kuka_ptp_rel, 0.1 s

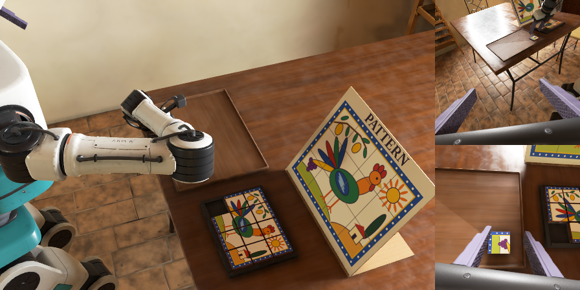R joints 90 46 -112 125 -131 85 117, 456 -239 65, 44 -26 -86, -50 -86 0, 66. L joints -42 39 74 128 -61 92 -51, 274 363 237, 52 -66 -55, -79 -61 -2, 128. Torso joints 316. Camera -107 -948 1066, 47 51 -72, 74 -67 0

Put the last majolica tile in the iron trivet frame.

R: PTP_REL {A1 -0.67, A2 -0.19, A3 -0.63, A4 -0.21, A5 -1.56, A6 -1.40, A7 -1.32}
